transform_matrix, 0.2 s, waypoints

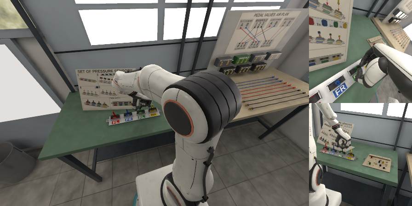R 550 69 929, -6 13 -99, 45 -88 -15, 0, tips 25 51 155, 26 80 157, 9 63 95, -14 59 85, -31 58 77. Base. Camera 19 132 1492, 68 -21 -70, -30 -95 0
matrix: 0.893 0.445 -0.061 0.550 0.449 -0.883 0.134 0.069 0.006 -0.147 -0.989 0.929; gripper: 0.000; thumb: 0.025 0.051 0.155; index: 0.026 0.080 0.157; middle: 0.009 0.063 0.095; ring: -0.014 0.059 0.085; little: -0.031 0.058 0.077
base: 0.000 0.000 0.000

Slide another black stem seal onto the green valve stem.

matrix: 0.894 0.445 -0.056 0.550 0.448 -0.884 0.133 0.069 0.009 -0.144 -0.989 0.904; thumb: 0.025 0.051 0.154; little: -0.030 0.057 0.078
